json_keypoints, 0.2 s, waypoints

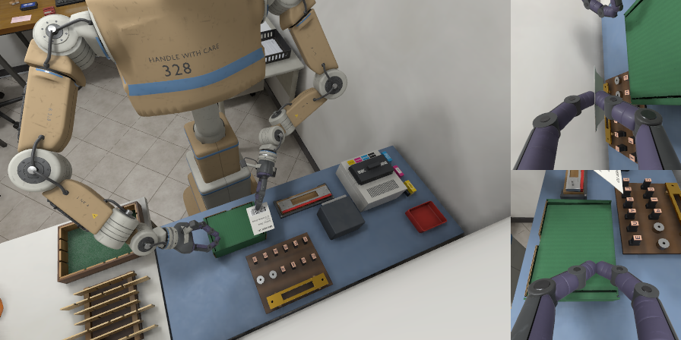R 429 -132 121, 8 73 -68, 99 -11 0, 0, tips 0 -7 145, 0 7 146. L 409 25 171, 74 -57 -35, -41 3 -91, 0, tips 0 5 145, 0 -6 146. Base. Camera 712 -122 941, -47 22 -85, 42 91 0
{"right": {"points": [419.6, -220.1, 202.3, 419.5, -131.3, 120.9, 439.4, -133.6, 120.9], "thumb": [0.0, -6.8, 145.3], "index": [0.0, 6.5, 146.3]}, "left": {"points": [319.9, 93.6, 212.7, 405.2, 25.6, 161.6, 413.3, 25.0, 179.9], "thumb": [0.0, 5.5, 145.2], "index": [0.0, -6.1, 146.0]}, "base": [0.0, 0.0, 0.000]}

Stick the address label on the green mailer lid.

{"right": {"points": [419.6, -219.9, 202.3, 419.5, -131.3, 120.8, 439.4, -133.5, 120.8], "thumb": [0.0, -4.4, 144.1], "index": [0.0, 2.6, 144.7]}, "left": {"points": [308.2, 41.0, 197.9, 393.9, -26.2, 146.4, 402.2, -26.8, 165.0], "thumb": [0.0, -4.9, 140.1], "index": [0.0, 11.7, 136.8]}}
